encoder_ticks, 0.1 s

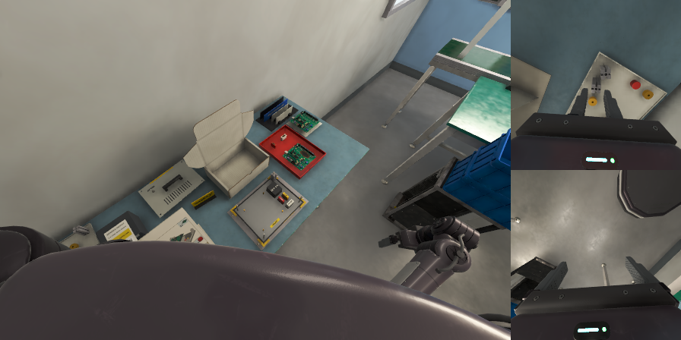R joints -3 -5 48 102 -12 -95 -36, 317 -467 49, 0 0 -100, 0 100 0, 110. L joints 79 134 -128 89 -44 8 34, -22 635 85, 0 0 -100, 21 98 0, 30. Torso joints 844. Base. Head 10 58. Camera 119 14 740, 52 9 -85, 17 -99 0
2010,1986,2594,3203,1907,962,1640,110,2945,3567,589,3061,1553,2142,2439,30,844,0,0,2048,2161,2707

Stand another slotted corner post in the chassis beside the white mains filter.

2010,1986,2593,3204,1907,962,1640,110,2955,3561,574,3053,1560,2141,2438,30,844,0,0,2048,2160,2707
